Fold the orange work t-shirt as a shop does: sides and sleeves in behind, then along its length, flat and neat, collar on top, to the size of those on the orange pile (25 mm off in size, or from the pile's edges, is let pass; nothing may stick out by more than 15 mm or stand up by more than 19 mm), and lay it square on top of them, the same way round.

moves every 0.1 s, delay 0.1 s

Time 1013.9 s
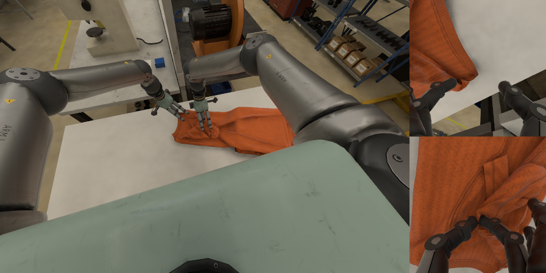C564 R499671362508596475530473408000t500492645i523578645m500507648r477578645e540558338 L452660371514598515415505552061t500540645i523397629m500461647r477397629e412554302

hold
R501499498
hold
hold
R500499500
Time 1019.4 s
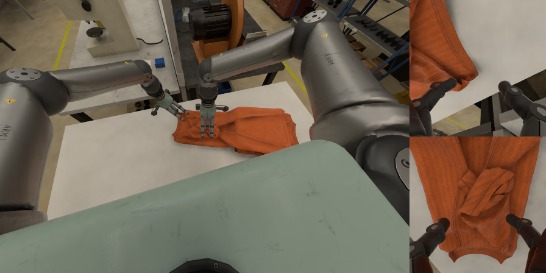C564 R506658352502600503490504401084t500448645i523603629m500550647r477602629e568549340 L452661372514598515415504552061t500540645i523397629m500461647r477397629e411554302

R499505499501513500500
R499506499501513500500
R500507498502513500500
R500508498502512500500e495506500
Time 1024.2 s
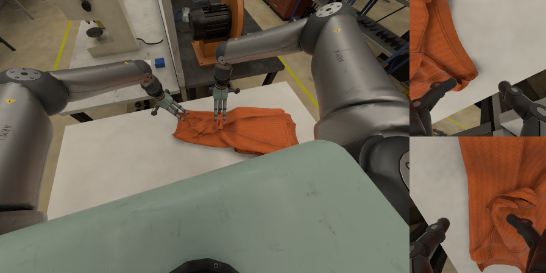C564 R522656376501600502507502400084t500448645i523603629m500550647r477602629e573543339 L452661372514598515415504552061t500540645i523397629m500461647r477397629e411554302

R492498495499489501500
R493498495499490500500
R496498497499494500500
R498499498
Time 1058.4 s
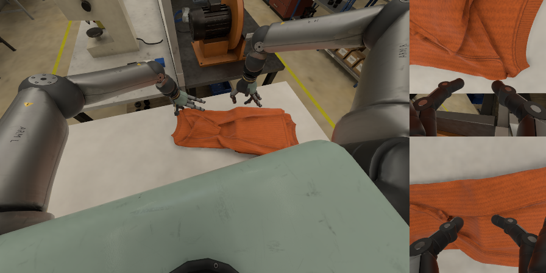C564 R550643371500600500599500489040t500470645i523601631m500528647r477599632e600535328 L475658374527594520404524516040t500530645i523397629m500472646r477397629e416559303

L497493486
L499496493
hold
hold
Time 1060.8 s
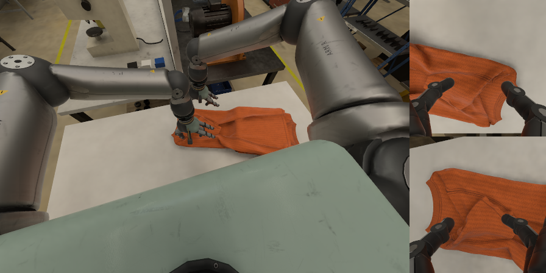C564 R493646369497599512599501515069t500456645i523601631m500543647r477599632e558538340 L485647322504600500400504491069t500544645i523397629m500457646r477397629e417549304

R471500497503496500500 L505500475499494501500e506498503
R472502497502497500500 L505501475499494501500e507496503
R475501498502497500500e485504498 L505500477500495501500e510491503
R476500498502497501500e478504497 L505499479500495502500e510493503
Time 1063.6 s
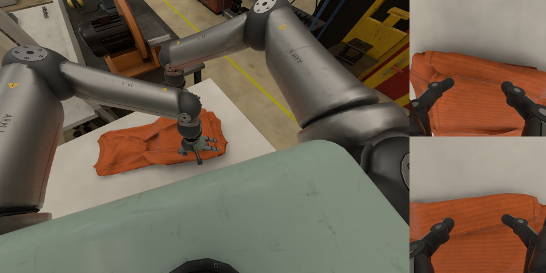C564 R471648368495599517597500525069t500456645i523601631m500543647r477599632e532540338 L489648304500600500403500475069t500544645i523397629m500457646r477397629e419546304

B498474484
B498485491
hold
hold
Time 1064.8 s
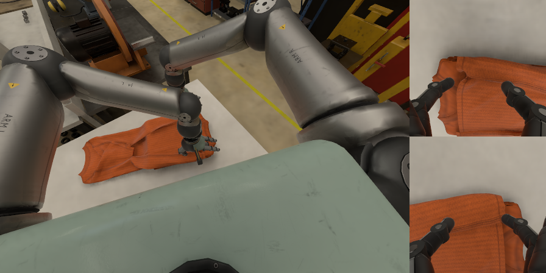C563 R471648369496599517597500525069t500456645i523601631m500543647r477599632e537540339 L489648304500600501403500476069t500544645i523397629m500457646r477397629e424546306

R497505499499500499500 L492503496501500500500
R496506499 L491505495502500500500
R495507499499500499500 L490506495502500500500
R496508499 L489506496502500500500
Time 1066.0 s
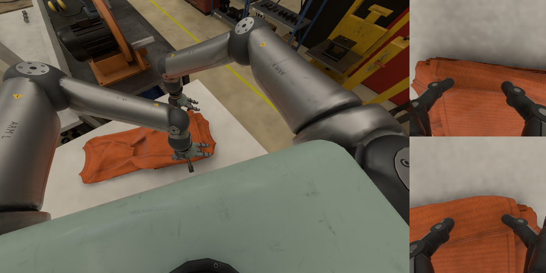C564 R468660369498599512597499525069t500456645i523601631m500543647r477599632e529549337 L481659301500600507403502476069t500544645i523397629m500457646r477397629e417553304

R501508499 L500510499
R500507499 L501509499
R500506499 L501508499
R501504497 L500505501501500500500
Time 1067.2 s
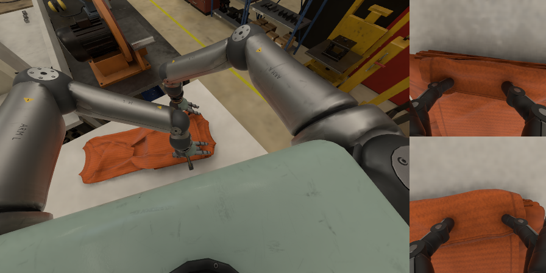C563 R469664365500600508597498525069t500456645i523601631m500543647r477599632e529552336 L480664307498599512403501476069t500544645i523397629m500457646r477397629e418555304

R502499493498500500500 L498499508502500500500
R502499492498500499500 L498499507502500501500
R502499492 L499499507503500501500
R502499493498500500500 L498500508503500501500
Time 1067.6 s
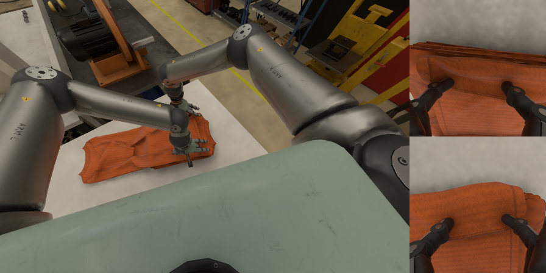C564 R470664362500600506597498525069t500456645i523601631m500543647r477599632e529552336 L479664310498599514403501476069t500544645i523397629m500457646r477397629e418555304

R502499493498500500500 L498500508
R502499493498500499500 L498499507502500500500
R502499493 L498499507503500500500
R502499494499500500500 L498500506
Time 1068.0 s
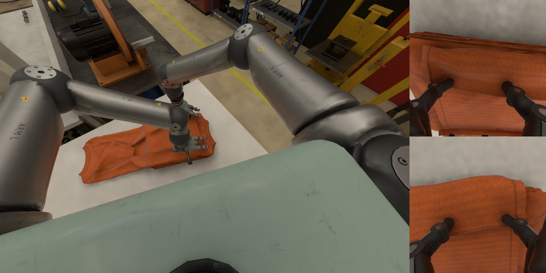C564 R470664359501600503597498525069t500456645i523601631m500543647r477599632e529552337 L478664314497598518403502476069t500544645i523397629m500457646r477397629e417555304

R502499494499500500500 L499500505502500501500
R502500495498500500500 L499499505
R502500495 L500499505
L500499503501500500500
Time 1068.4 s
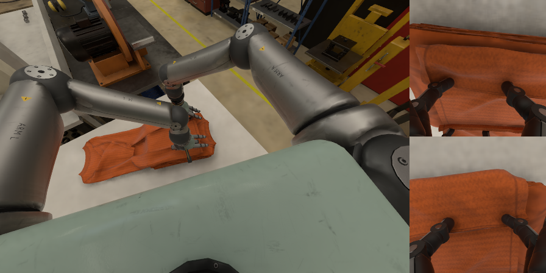C563 R471664357501600501597499525069t500456645i523601631m500543647r477599632e531552337 L477664317496598520403501476069t500545645i523397629m500457646r477397629e418554304

R500499498500500499500
hold
hold
hold
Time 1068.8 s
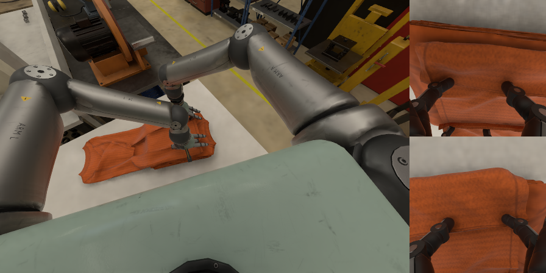C563 R471664357502600500597498525069t500456645i523601631m500543647r477599632e530552337 L477664318496598521403501476069t500544645i523397629m500457646r477397629e418554304

hold
R502499500 L501500499
hold
hold
L501499499
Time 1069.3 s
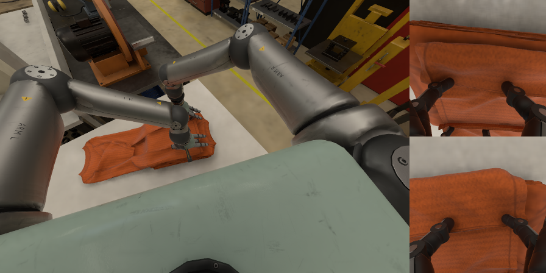C564 R471664357502600500597498525069t500456645i523601631m500543647r477599632e530552337 L477664318496598520403501476069t500545645i523397629m500457646r477397629e418554304

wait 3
R501494499 L500496499
R501489499 L500492499
R500487499 L500490499
R500489498 L501490499
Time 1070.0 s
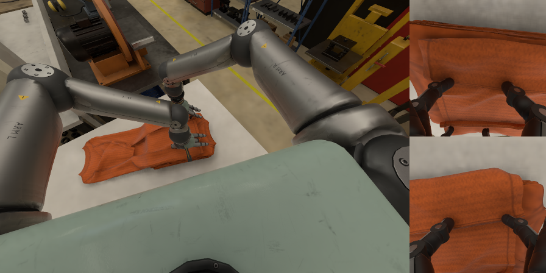C564 R472661357502600501597498525069t500456645i523601631m500543647r477599632e531550337 L477662318496598521403502476069t500545645i523397629m500457646r477397629e418553304

R499493501501500501500 L501490499
R497496505502500501500 L500491499
R493498509502500500500 L500494499e500494500
R490498513503500500500 L500496499e501495500
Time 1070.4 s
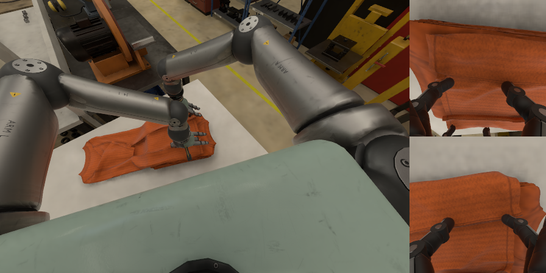C564 R470659360501600503597498525069t500456645i523601631m500543647r477599632e530549337 L477658318496598521403501476069t500545645i523397629m500457646r477397629e417550304

R489499514503500501500 L501497499499500501500
R491499513503500501500 L502499499498500501500
R494500508 L505499499498500501500
R498501504502500501500 L506499498498499501500
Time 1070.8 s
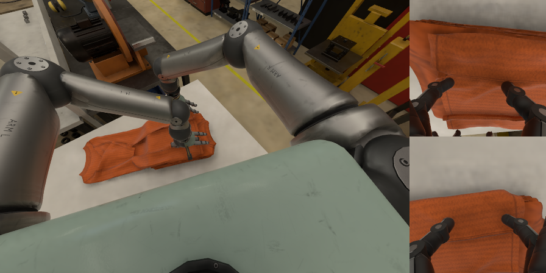C564 R466659365500600506597498525069t500456645i523601631m500543647r477599632e526550336 L478658318495598519403500476069t500545645i523397629m500457646r477397629e419550304

R500506500 L507498498498499501500
R501510499 L508498499498500501500
R500512499 L509499499499500501500
R500510499 L510499498499500501500
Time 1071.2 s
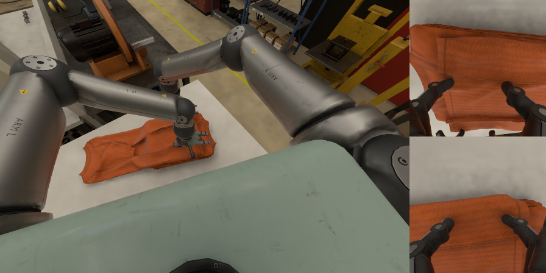C564 R466663366500600507597499525069t500456645i523601631m500543647r477599632e525552335 L481658318494599516403498475069t500545645i523397629m500457646r477397629e422550305

R501506497 L511499498498500501500
R502502495499500499500 L512499498498500501500
R502500493 L513499498498500501500
R502499492499500500500 L513499498
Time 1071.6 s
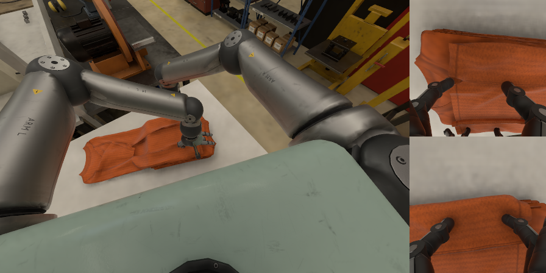C564 R466665365500600506597498525070t500456645i523601631m500543647r477599632e524554334 L486658317492599513403496475069t500545645i523397629m500457646r477397629e429551307

R502499492498500500500 L514499498499499501500
R502499492 L514499498498499501500
R502499492498500499500 L515499498498500501500
R502499492m500499500 L514499498499500501500
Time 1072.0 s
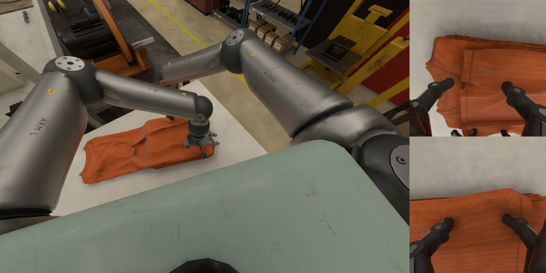C564 R467665362501600504597498525070t500456645i523601631m500543647r477599632e525554335 L492658316491599510403494475069t500545645i523397629m500457646r477397629e435552307

R502500492498500500500 L513499498499500501500
R502499492498500500500t500499500 L513499498499500501500
R502499493 L513499498499500501500
R502499494499500499500 L511500498
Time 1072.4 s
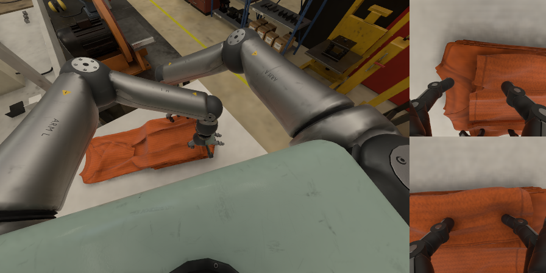C564 R467665359501600501597499525070t500455645i523601631m500543647r477599632e526553335 L498658316489599508404492475069t500545645i523397629m500457646r477397629e442553308

L506500498
hold
hold
hold
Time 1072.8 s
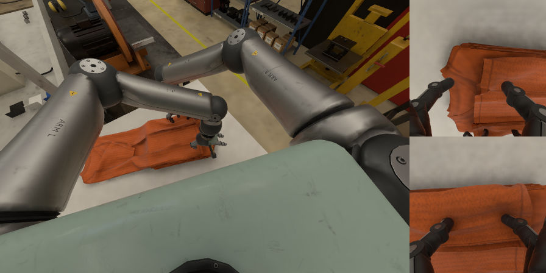C564 R468665358502600501597498525070t500455645i523601631m500543647r477599632e526553335 L500658316489599508404491475069t500545645i523397629m500457646r477397629e444554308

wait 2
L499499500
Rt500500499
L499499499
hold
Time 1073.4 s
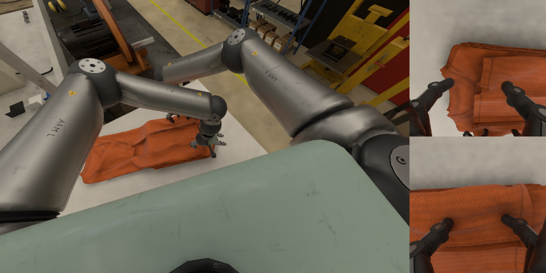C564 R468665358502600501597498525070t500455645i523601631m500543647r477599632e526553335 L499658316489599508404491475069t500545645i523397629m500457646r477397629e443553308

hold
R500491498t500504501i500502498m500497500r500503497 L499499499499500500500t500496500m500504500
R500483498t500507501m500493500 L499500498498500499500t500493500m500507500
R500483499500500501500t500510501m500490500 L498500498498500499500t500490500m500510500e494499500
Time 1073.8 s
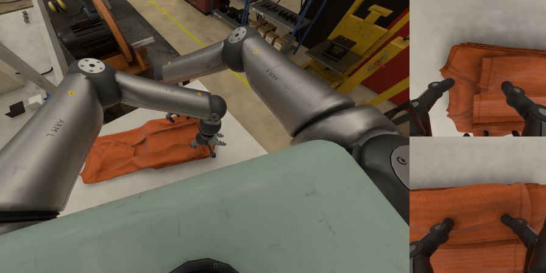C564 R467662358502600501597498525065t500458645i523600631m500540647r477599633e526551336 L499658316490599507404492475064t500542645i523397629m500460647r477397629e443554308

R502488500t500512500m500489500r500504496 L497500498498500499500t500488500m500511500e494499500
R505494502499500501500t500512500m500490500 L497500498498500499500t500492500m500507500e494499500
R509497505499500502500t500505499i500502498m500492498r500503497 L498500498498500498500t500495499i500502501m500508499r500501501
R515499507500500503500t500501500m500499500r500504496 L498501498498500498500t500499500i500500501m500501500r500500499
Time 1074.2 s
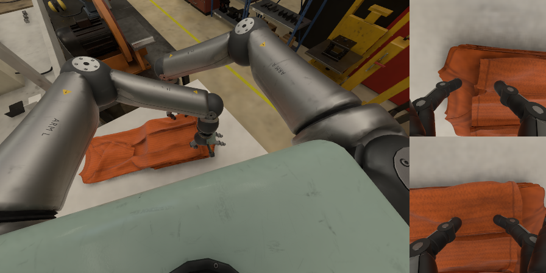C563 R469658359500600500597500525043t500468645i523600632m500529647r477598633e529549337 L498657315491600504403492475045t500533645i523397629m500470647r477397629e441552308

R519499509500500503500t500502500i500503497m500498500 L498500497497500499500t500497500m500503500r500500499
R524500512499500502500t500504500i500503497m500496500 L498500497497500499500t500495499m500507499r500501500
R526499513499500502500t500509498i500500499m500488497r500502498 L498500498498500499500t500488497i500504503m500518495r500503503
R524499512t500502500i500503497m500500501r500505496 L497500498498500499500t500498500i500499500m500500501r500499500
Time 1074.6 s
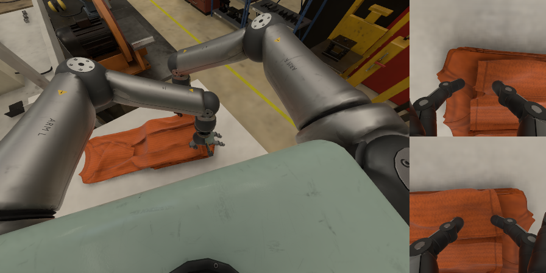C564 R478658364496600499597504525037t500471645i523599632m500525646r477598633e538548339 L497658315493600500403493475036t500529644i523398629m500476646r477399629e438553308

R521500510500500502500m500503501r500504496 L497501498m500495502
R513502506i500504497r500504497 L498502499
R504503501i500504496r500504496 L499504499
R499505499i500504496 L500505498
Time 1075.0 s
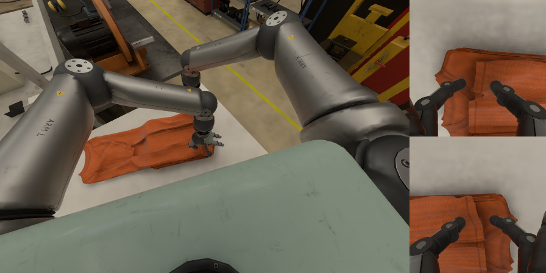C564 R485659368494600499597506525035t500473645i523599632m500526647r477599632e547548340 L496659315494600499403494476035t500527644i523397629m500475647r477397629e437554307

R499507499 L500506498
R500507498 L499507499
R500507499 L499508499
R500507499 L500508499
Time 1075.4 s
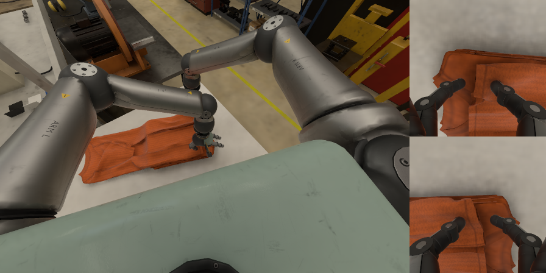C564 R485662368494600499597506525036t500473645i523602629m500526647r477603629e546550340 L497662315494600499403494475036t500528645i523397629m500474647r477397629e438556307

R500506498 L500507499
R500506498 L499506499
R499505499 L499504498
R499502499t500499500 L500502498
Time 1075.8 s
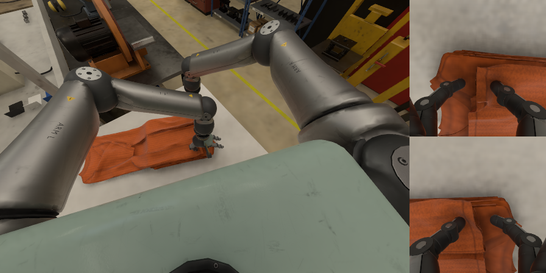C564 R485665368494600499597506525035t500473645i523602629m500526646r477603629e546552340 L496665315494600499403494475036t500528644i523397629m500474647r477397629e438558307

L500502499
Lt500501501
Rm500501500 Lm500499500
L499501499500500499500
Rt500498500
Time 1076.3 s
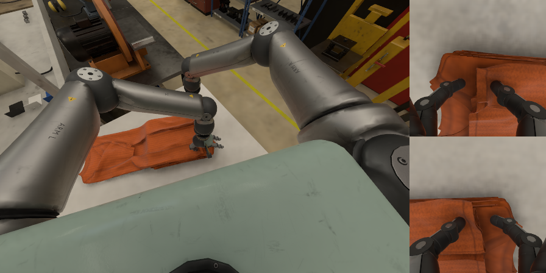C563 R485665368494600499597506525035t500473645i523602629m500526646r477603629e545552340 L496665315493600499403493476036t500528645i523397629m500474647r477397629e438558307

R499497499t500498501 L499498498
R499494498 L498495498500500500500
R498493498500500501500t500498501 L498494498
R498493498 L498494498500500501500
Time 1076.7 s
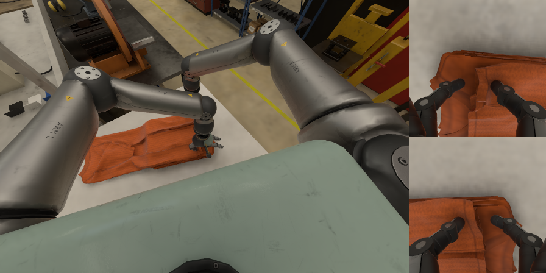C564 R485664368494600499597506525038t500471645i523602629m500527646r477603629e546551340 L496664314493600498403493476037t500528645i523397629m500473647r477397629e438557307

R498495498500500501500t500501500 L497495498
R497498498 L497498498500500501500
R497501498499500501500 L497502499
R497504498 L497504499500500501500
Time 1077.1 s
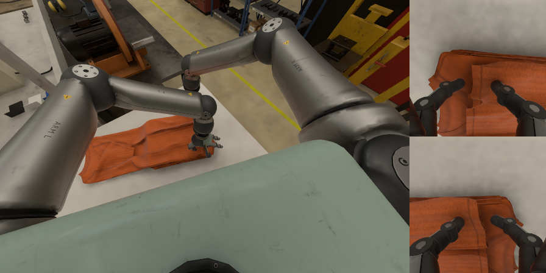C563 R483663368492600498597508525038t500471645i523602629m500527646r477603629e546551340 L495663314492600498403492476038t500529645i523397629m500473647r477397629e437556307

R498506498500500501500 L497505498
R499506498 L498506498500500501500
hold
hold
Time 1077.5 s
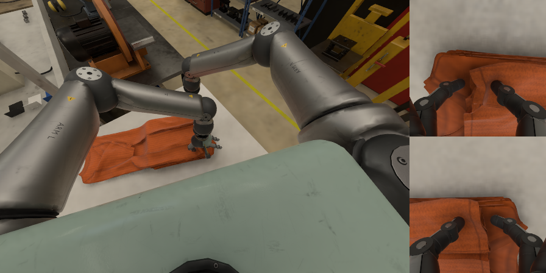C564 R483665367491600498596509525037t500472645i523602629m500526646r477603629e546552340 L494665314491600498403491476037t500529645i523397629m500474647r477397629e438558307

Lt500500499
R499500499t500500499
Rt500503499m500499500 Lt500497500m500502500
R499500498t500506500m500496501 Lt500495500m500505500
R498500498500500501500t500505500m500496500 L498500498499500501500
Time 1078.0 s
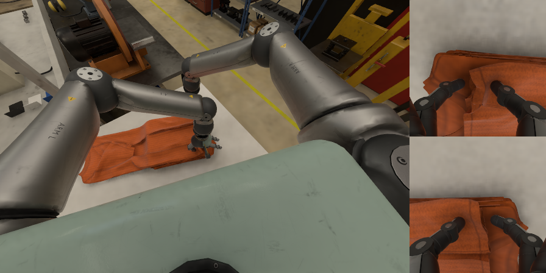C563 R483665367491600498597509525035t500474645i523602629m500526646r477603629e546553340 L494665314491600498404490476034t500527645i523397629m500475647r477397629e438558307

R497500498t500504500m500495500 L497500498t500495500m500505500
R498500498499500501500t500505500m500495500 L498500498500500501500t500495500m500505500
R497500498499500502500t500505500m500495500 L497500498500500501500t500495500m500505500
R497500499500500502500t500505500m500496500 L497500498500500501500t500495500m500505500
